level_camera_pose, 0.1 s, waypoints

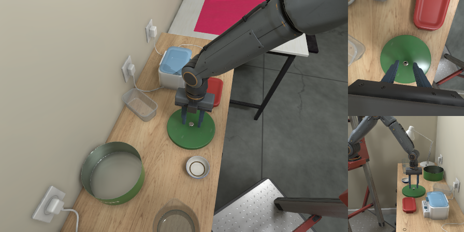R 71 680 443, 0 100 0, 97 0 -25, 50. Camera 728, 0 82 57, 100 0 0
R518670361500600500597500475050

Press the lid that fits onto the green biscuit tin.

R518674361500600501597500475050
